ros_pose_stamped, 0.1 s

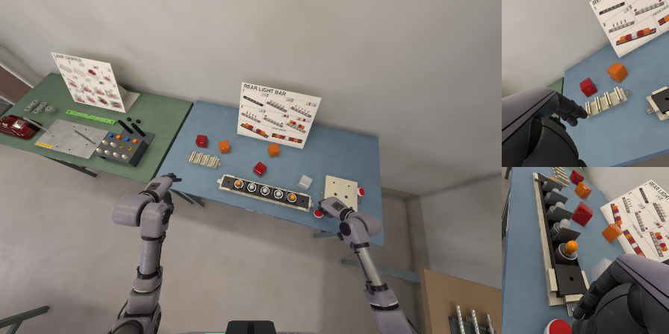R 356 -341 76, 2 -4 -100, 83 56 0, 0, tips 15 38 124, 21 53 126, 5 53 126, -11 40 66, -27 38 59. L 400 309 232, 0 0 -100, -100 0 0, 96, tips 15 12 123, 26 -105 124, 5 -106 125, -16 -106 122, -40 -102 103. Base. Head 0 66. Camera 220 0 892, 41 0 -91, 0 -100 0
right_pose: {position: {x: 0.3557, y: -0.3410, z: 0.0758}, orientation: {x: 0.471, y: 0.882, z: -0.011, w: 0.018}}
right_gripper: {position: 0.0000}
right_thumb: {thumb_x: 0.0152, thumb_y: 0.0379, thumb_z: 0.1244}
right_index: {index_x: 0.0209, index_y: 0.0527, index_z: 0.1261}
right_middle: {middle_x: 0.0050, middle_y: 0.0528, middle_z: 0.1256}
right_ring: {ring_x: -0.0113, ring_y: 0.0401, ring_z: 0.0661}
right_little: {little_x: -0.0271, little_y: 0.0377, little_z: 0.0592}
left_pose: {position: {x: 0.4004, y: 0.3093, z: 0.2316}, orientation: {x: 0.707, y: -0.707, z: 0.000, w: 0.000}}
left_gripper: {position: 0.0960}
left_thumb: {thumb_x: 0.0150, thumb_y: 0.0120, thumb_z: 0.1231}
left_index: {index_x: 0.0259, index_y: -0.1055, index_z: 0.1244}
left_middle: {middle_x: 0.0050, middle_y: -0.1062, middle_z: 0.1253}
left_ring: {ring_x: -0.0161, ring_y: -0.1063, ring_z: 0.1217}
left_little: {little_x: -0.0397, little_y: -0.1020, little_z: 0.1032}
base: {forward: 0.0000, left: 0.0000, turn_left: 0.000}
head: {pan: 0.001, tilt: 1.149}

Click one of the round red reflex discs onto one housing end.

right_pose: {position: {x: 0.3558, y: -0.3393, z: 0.0758}, orientation: {x: 0.501, y: 0.865, z: -0.018, w: 0.026}}
right_gripper: {position: 0.0219}
right_thumb: {thumb_x: 0.0152, thumb_y: 0.0269, thumb_z: 0.1244}
right_index: {index_x: 0.0219, index_y: 0.0657, index_z: 0.1260}
right_middle: {middle_x: 0.0050, middle_y: 0.0668, middle_z: 0.1256}
right_ring: {ring_x: -0.0114, ring_y: 0.0401, ring_z: 0.0662}
right_little: {little_x: -0.0271, little_y: 0.0377, little_z: 0.0593}
left_pose: {position: {x: 0.4003, y: 0.3094, z: 0.2316}, orientation: {x: 0.707, y: -0.707, z: 0.000, w: 0.000}}
left_thumb: {thumb_x: 0.0150, thumb_y: 0.0119, thumb_z: 0.1231}
left_index: {index_x: 0.0259, index_y: -0.1054, index_z: 0.1244}
